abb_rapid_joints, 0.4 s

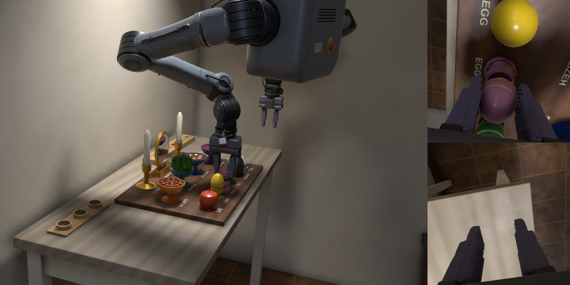R joints 92 91 -126 115 -58 -14 5, 279 -481 115, 0 0 -100, -97 -26 0, 38. L joints 74 10 -127 129 -63 -38 128, 162 65 82, -1 -7 -100, 97 25 -3, 40. Torso joints 667. Base. Camera -578 1336 634, 50 -81 -30, -84 -54 7
T_ROB_R: MoveAbsJ [91.6,90.7,-126.0,114.7,-58.1,-13.6,5.0], vmax, fine, tool0;
T_ROB_R: g_MoveTo 38.2;
T_ROB_L: MoveAbsJ [74.0,10.2,-126.7,128.8,-62.7,-37.8,128.2], vmax, fine, tool0;
T_ROB_L: g_MoveTo 40.5;
Set_torso [666.9];
Set_base [0.0,0.0,0.0];

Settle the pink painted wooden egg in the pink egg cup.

T_ROB_L: MoveAbsJ [72.6,11.0,-127.6,127.2,-60.7,-38.9,125.2], vmax, fine, tool0;
T_ROB_L: g_MoveTo 36.0;
Set_base [-0.2,0.1,0.0];
